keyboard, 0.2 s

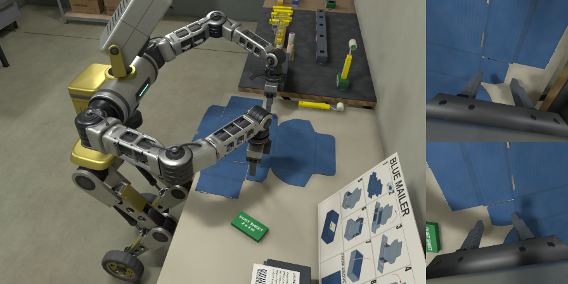R 131 817 802, 1 100 6, 25 -6 97, 60. L 224 821 1147, -2 100 -6, 25 6 97, 60. Base. Camera 1658, -1 66 75, 100 1 0

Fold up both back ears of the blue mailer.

R> d1 f15 s1 L> f14
